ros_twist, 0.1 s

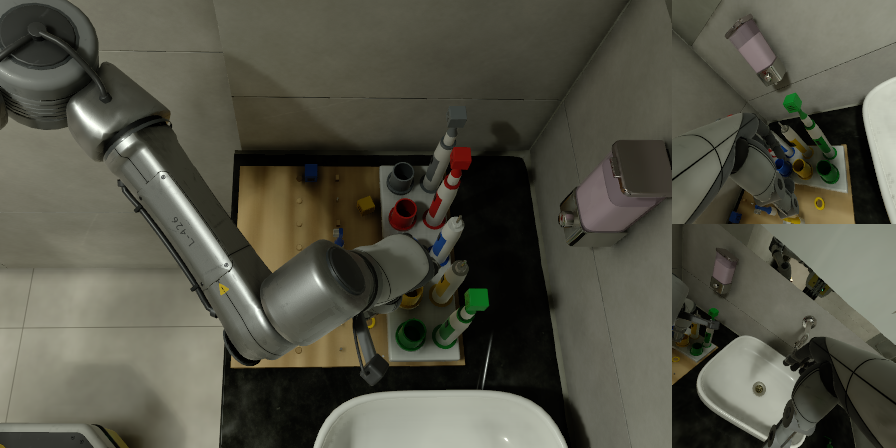R 619 61 389, 0 0 -100, 100 0 0, 104, tips 9 -10 133, 25 112 135, 7 113 135, -11 113 131. L 732 353 182, 2 1 -100, -80 -60 -3, 19, tips 16 -25 122, 17 -73 123, 7 -47 80, -11 -43 71. Camera 622 135 926, 4 39 -92, 100 0 5

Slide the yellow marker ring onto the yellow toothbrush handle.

right_twist: {linear: {x: 0.000, y: -0.001, z: 0.000}, angular: {x: 0.00, y: 0.00, z: 0.00}}
right_gripper: {position: 0.104}
right_thumb: {thumb_x: 0.000, thumb_y: 0.000, thumb_z: 0.000}
right_index: {index_x: 0.000, index_y: 0.000, index_z: 0.000}
right_middle: {middle_x: 0.000, middle_y: 0.000, middle_z: 0.000}
right_ring: {ring_x: 0.000, ring_y: 0.000, ring_z: 0.000}
left_twist: {linear: {x: -0.020, y: 0.002, z: -0.116}, angular: {x: -0.05, y: -0.05, z: 0.47}}
left_gripper: {position: 0.016}
left_thumb: {thumb_x: 0.010, thumb_y: 0.010, thumb_z: 0.012}
left_index: {index_x: -0.010, index_y: -0.068, index_z: 0.028}
left_middle: {middle_x: 0.000, middle_y: -0.010, middle_z: 0.010}
left_ring: {ring_x: 0.000, ring_y: 0.000, ring_z: 0.010}
